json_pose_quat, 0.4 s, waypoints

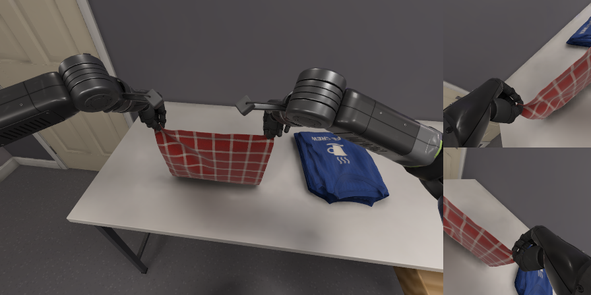R 459 -147 1139, 11 0 -99, 99 -4 11, 0, tips 16 48 121, 21 58 125, 4 56 124, -12 53 122, -28 55 109. L 513 146 1139, 10 -3 -99, -95 31 -11, 0, tips 17 -45 122, 22 -55 126, 4 -47 124, -12 -47 122, -28 -49 110. Base. Head -3 45. Camera 74 -4 1486, 71 -4 -71, -5 -100 0
{"right": {"position": [0.459, -0.147, 1.139], "rotation": [0.039, 0.720, 0.692, 0.038], "gripper": 0.000, "thumb": [0.016, 0.048, 0.121], "index": [0.021, 0.058, 0.125], "middle": [0.004, 0.056, 0.124], "ring": [-0.012, 0.053, 0.122], "little": [-0.028, 0.055, 0.109]}, "left": {"position": [0.513, 0.146, 1.139], "rotation": [0.033, -0.587, 0.808, -0.042], "gripper": 0.000, "thumb": [0.017, -0.045, 0.122], "index": [0.022, -0.055, 0.126], "middle": [0.004, -0.047, 0.124], "ring": [-0.012, -0.047, 0.122], "little": [-0.028, -0.049, 0.110]}, "base": [0.000, 0.000, 0.000], "head": [-0.051, 0.780]}

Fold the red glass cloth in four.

{"right": {"position": [0.418, -0.140, 1.102], "rotation": [0.004, 0.721, 0.692, 0.005], "thumb": [0.017, 0.054, 0.118], "index": [0.020, 0.050, 0.121], "middle": [0.004, 0.054, 0.123]}, "left": {"position": [0.473, 0.154, 1.101], "rotation": [0.005, -0.586, 0.811, -0.005], "thumb": [0.018, -0.057, 0.117], "index": [0.020, -0.045, 0.122], "middle": [0.004, -0.043, 0.122]}}
